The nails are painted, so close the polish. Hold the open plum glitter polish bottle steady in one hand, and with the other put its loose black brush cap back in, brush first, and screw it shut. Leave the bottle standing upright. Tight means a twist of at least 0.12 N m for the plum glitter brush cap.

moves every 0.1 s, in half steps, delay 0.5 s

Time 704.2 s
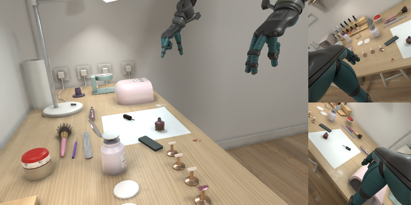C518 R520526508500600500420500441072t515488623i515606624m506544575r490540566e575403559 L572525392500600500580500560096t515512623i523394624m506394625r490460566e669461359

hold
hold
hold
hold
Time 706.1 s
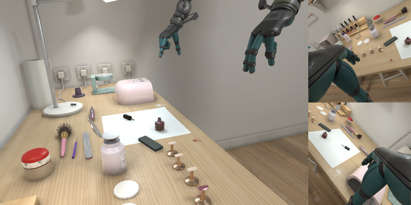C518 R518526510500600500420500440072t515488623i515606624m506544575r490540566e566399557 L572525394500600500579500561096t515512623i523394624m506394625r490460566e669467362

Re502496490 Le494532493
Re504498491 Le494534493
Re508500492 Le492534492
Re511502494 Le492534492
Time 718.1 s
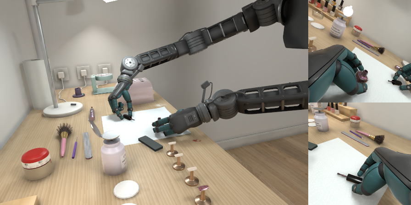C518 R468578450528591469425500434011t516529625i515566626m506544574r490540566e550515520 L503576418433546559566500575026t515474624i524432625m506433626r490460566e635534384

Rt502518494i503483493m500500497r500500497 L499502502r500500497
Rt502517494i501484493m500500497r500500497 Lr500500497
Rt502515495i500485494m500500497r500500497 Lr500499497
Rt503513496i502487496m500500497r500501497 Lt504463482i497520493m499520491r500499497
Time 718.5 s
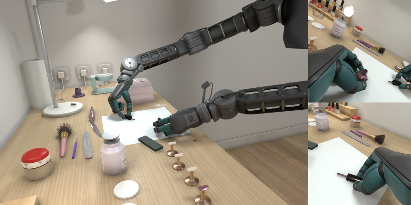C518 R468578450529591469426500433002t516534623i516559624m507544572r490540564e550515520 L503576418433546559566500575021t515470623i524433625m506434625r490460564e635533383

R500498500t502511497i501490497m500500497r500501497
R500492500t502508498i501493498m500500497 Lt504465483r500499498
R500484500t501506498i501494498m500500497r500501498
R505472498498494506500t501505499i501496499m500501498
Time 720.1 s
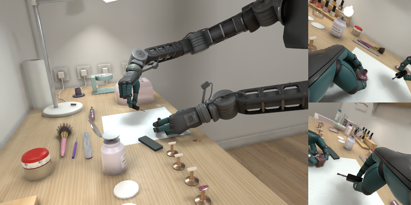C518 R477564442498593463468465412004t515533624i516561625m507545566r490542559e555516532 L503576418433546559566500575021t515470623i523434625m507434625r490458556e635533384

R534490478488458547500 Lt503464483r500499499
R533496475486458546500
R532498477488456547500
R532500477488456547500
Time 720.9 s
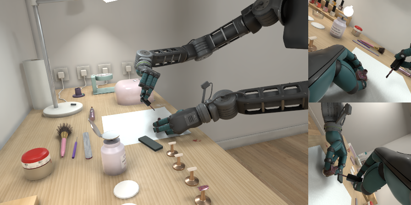C518 R490555431471572437550456426004t515533624i516561625m507543567r490541560e559524532 L503576418433546559566500575021t515470623i523434625m507434625r490457555e635534383

R527498477488460543500
R523500482491468535500 Lt503466485i497518494m500519492
R514500489494478524500 Lt503467485
R507500494497488512500 Lt503467486m500518493
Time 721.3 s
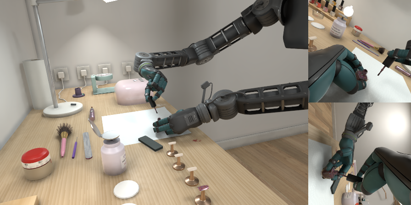C518 R496554426471556423582474450004t515533624i516561625m507543567r490541560e559528527 L503576418433546559566500575021t515470623i523434625m507434625r490457555e635534383

Lt503468486
hold
hold
R497504501501502498500 Lt503469487i498517495m500517493
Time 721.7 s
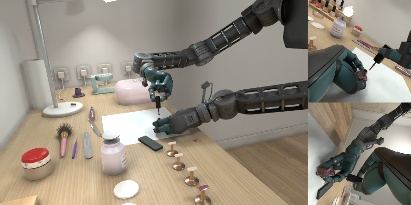C518 R501553421478542412596497474004t515533624i516561625m507543568r490541560e558529522 L503576418433546559566500575021t514470623i524434625m505433625r490457555e635534384

R496508500500504496500
R498510499
Lt503470488i498516495
R500506500 Lt503472489i498515495m499516494
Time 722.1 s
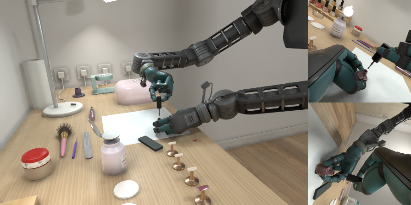C518 R502553421480541411597499477004t515533624i516561625m507543568r490541560e558529520 L503576418433546559566500575021t514470623i524434625m506433625r490457555e635534384

R500510500t499503499 Lm499515494
R500512500 Lt502473489i497514495
R502512501
Lt502472489i498515495
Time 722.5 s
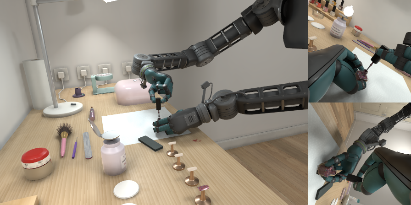C518 R502555420479541411597497476004t515533624i516561625m507543568r490541560e558529520 L503576418433546559566500575021t514470624i524434625m507433625r490457555e635534384

Lt503469487i498516495m498517493
R500500500 Lt503467486i498517494m498518492
hold
Ri501496499
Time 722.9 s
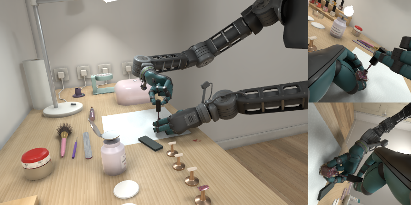C518 R501556421479541411597497476004t514533624i516561625m507543568r490541560e558530519 L503576418433546559566500575022t514470624i524434625m507433625r490457555e635534384

R501506498502500496500t501504500i501495499
R501512498501502494500m500501499r500500499
R501518498
R501520503t500506499
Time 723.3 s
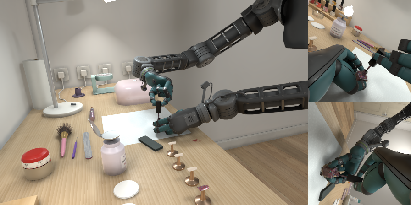C518 R501557421479541411597497476004t514533624i516561625m507543568r490541560e558530519 L503576418433546559566500575021t514470624i524434625m505434625r490457555e635533384

R501520503
R500518500
R500516500
R500514500
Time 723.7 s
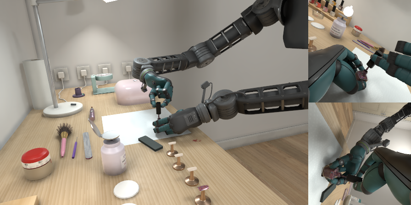C518 R502559420479542412597495475004t515533624i516560625m507544567r490541560e558530519 L503576418433546559566500575021t514470624i525434625m505434625r490457555e635533384

R502514501t501505498i500494498
R502514501
hold
R500502500500502500500
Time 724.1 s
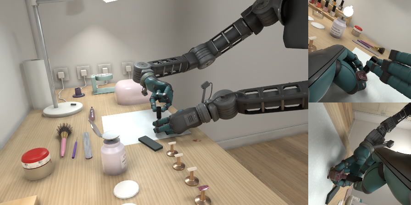C518 R502563420479542412597495475004t514534624i516560625m507544567r490541559e559532518 L503576418433545559566500575021t514470624i525434625m505434625r490457555e635533384

R503500499502514501500e510500528
R507500499502526501500
R509500500500532500500
R507500499498534499500
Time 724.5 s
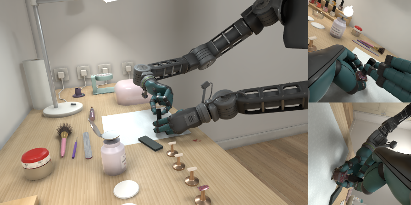C518 R502565421479542412597495475004t514533624i516560625m507544567r490541559e559532517 L503576418433545559566500575021t514470624i525434625m505434625r490457555e635534384

R505500498497534501500
R508500497499534502500t502506499i501495499 Lt505467486i497518494m500517493
R505500498500534500500e519496541
R506500496500534500500
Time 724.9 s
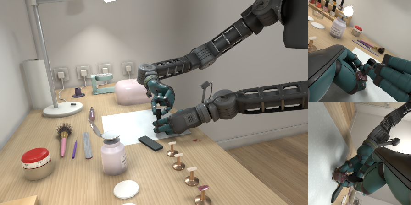C518 R502565420469543415593495463004t514533624i516560625m507544567r490541559e561533522 L503576418433545559566500575021t514470624i525434625m505434625r490457555e635533384

R506500496500534500500
R506500496500532500500
R505500498498522499500 Lt504468487
hold
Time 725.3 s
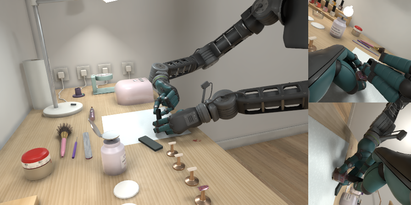C518 R502565420449543425581496442004t514533624i516560625m507544567r490541559e567535531 L503576418433546559566500575021t514470624i525434625m505434625r490457555e635533384

hold
hold
hold
hold
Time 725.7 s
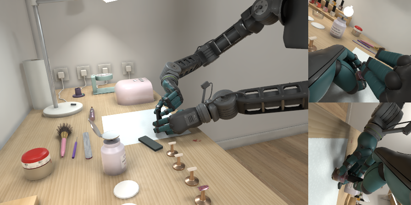C518 R502565420433543439566496425004t515533624i516560625m507544567r490541559e569532538 L503576418433546559566500575021t515470624i525434625m505434625r490457555e635534383

Lt503469487m500516493
hold
hold
hold
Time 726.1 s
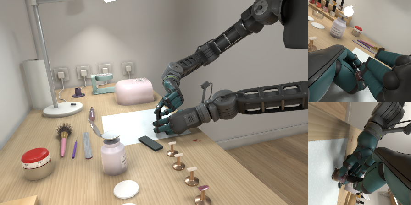C518 R502565420432543440564495424004t515533624i516560625m507544567r490541559e570532539 L503576418433546559566500575021t515470624i525434625m505434625r490457555e635534383

hold
hold
hold
hold
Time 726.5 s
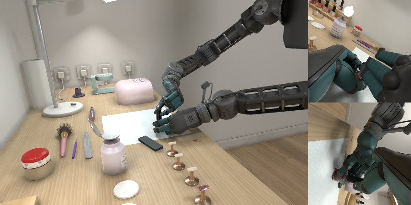C518 R502565420432543440564495424004t515533624i516560625m507544567r490541559e570532539 L503576418433546559566500575021t515471624i525434625m506434625r490457555e635534383

hold
hold
hold
hold
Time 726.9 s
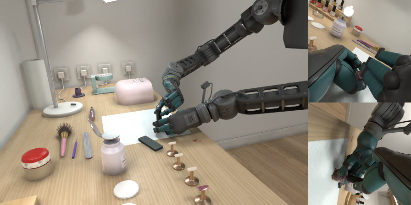C518 R502565420432543440564495424004t515533624i516560625m507544567r490541559e570532539 L503576418433546559566499575021t515471624i525434625m506434625r490457555e635534383

hold
hold
hold
hold
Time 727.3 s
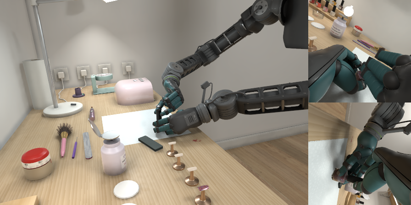C518 R502565420432543440564495424004t515533624i516560625m507544567r490541559e570532539 L503576418433546559566499575021t515471624i525434625m506434625r490457555e635534383

hold
hold
hold
hold
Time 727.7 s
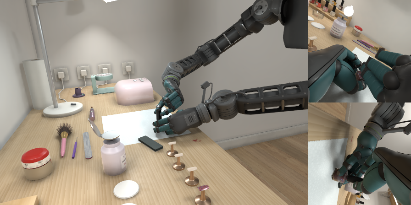C518 R502565420432543440564495424004t515533624i516560625m507544567r490541559e570532539 L503576418433546559566499575021t515471624i525434625m506434625r490457555e635534383

hold
hold
hold
hold
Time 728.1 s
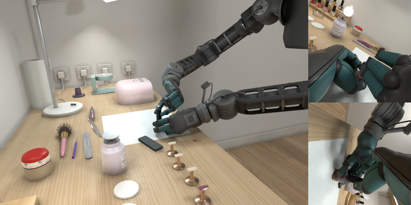C518 R502565420432543440564495424004t515533624i516560625m507544567r490541559e570532539 L503576418433546559566499575021t515471624i525434625m506434625r490457555e635534383

Rt501505499i500497499
Rt500501500i500499500
Rt500499500i500501500
Rt500497500i500503500 Lt504469487i496519493m500515494
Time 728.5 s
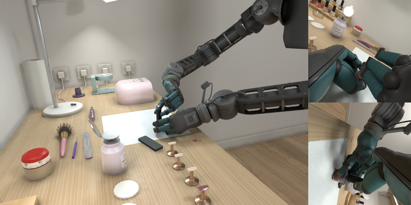C518 R502565420432543440564495424004t515533624i516560625m507544567r490541559e570532539 L503576418433546559566499575021t515471624i525434625m506434625r490457555e635534383

Rt500495500i500506500
Rt500493500i499508500m500500502r500499503
Rt500495500i499505500m499501503r500499505
Rm499501504r500499505 Lt504467486
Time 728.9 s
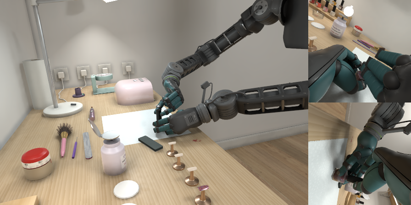C518 R502565420432543440564495424005t515532625i516560626m507544567r490541559e570532539 L503576418433546559566499575021t515471624i525434625m506434625r490457555e635534383

Rm500500502
Rm500500502r500500502
Rm500500502
hold
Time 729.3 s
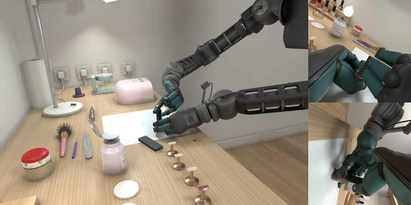C518 R502565420432543440564495424014t515526625i516567625m507544568r490541561e570532539 L503576418433546559566500575021t515471624i523434625m508434625r490457555e635534383

R500500500m500500502
R501500498507498494500
R499498497515498487500m500499501
R494494498527498473500m500499501
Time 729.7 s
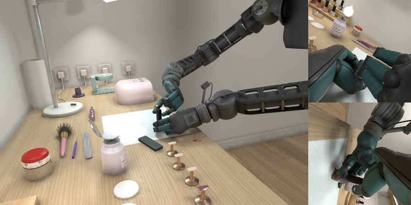C518 R502565420432543440564495424017t515525625i515568625m506545571r490540565e570532539 L503576418433546559566500575021t515471624i523434625m508434625r490457555e635534384

R493494497539498460500e442446468
R491494496546496455500m500500501
R489494495548496451500
R492496494548496451500
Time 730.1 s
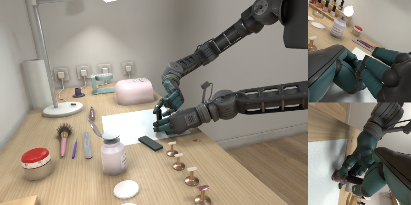C518 R503565420434546441565496424017t515525625i515568625m506545573r490540566e569531539 L503576418433546559566500575021t515471624i523434625m508434625r490457555e635534384

R492494492548496451500
R493496491548496451500
R491498490546496455500
R494500493538496462500
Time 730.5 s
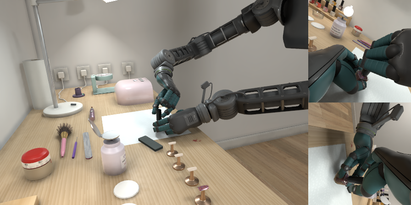C518 R502565420452576456566498425016t515525625i515568625m506544574r490540566e558522532 L502576418433546559566500575021t515471624i523434625m508434625r490457555e635534383

R497500497527498473500
R500500500515500485500
hold
hold
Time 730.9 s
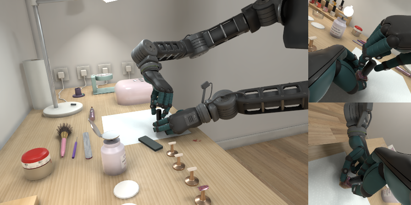C518 R501565419484597484568499427016t515525625i515568625m506544574r490540566e549518512 L503576418433546559566500575021t515471624i523434625m508434625r490457555e635534384

hold
hold
hold
hold
